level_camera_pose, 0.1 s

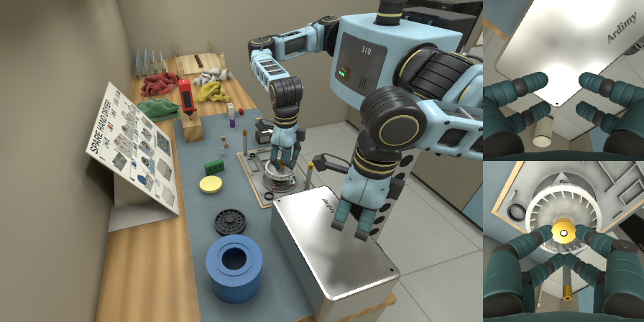R 116 482 596, 8 100 -5, 52 0 85, 20, tips 19 -17 130, 19 18 131, -19 6 126, -19 -4 126. L 194 396 311, 0 100 1, 53 0 85, 28, tips 19 22 110, 19 -22 109, -19 -22 109, -19 22 109. Base. Camera 1440, -2 62 79, 100 3 0
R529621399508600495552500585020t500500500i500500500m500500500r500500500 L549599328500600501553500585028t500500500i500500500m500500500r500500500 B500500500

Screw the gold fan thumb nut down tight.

R529620398508600494558500581004t500518493i501472486m500486492r500513493 Lt500501500
